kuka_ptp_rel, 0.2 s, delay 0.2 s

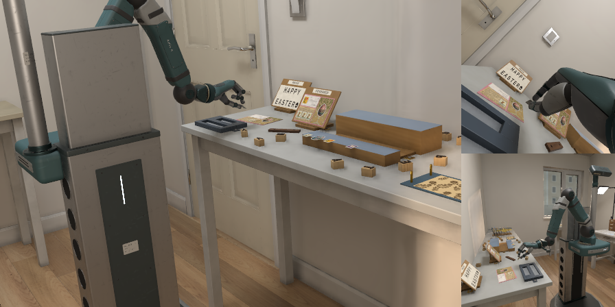R joints 90 29 134 -62 0, 78 -563 886, 0 -67 -74, 1 -74 67, 0, tips 15 37 124, 16 57 125, 7 44 74. Torso joints 527. Base. Camera -1566 524 1283, 81 -51 -28, -55 -83 -8

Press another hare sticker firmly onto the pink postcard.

PTP_REL {A1 -0.09, A2 0.01, A3 0.00, A4 -0.01, A5 -0.03}
SET_base({forward 0.3, left 0.0, turn_left -0.03})
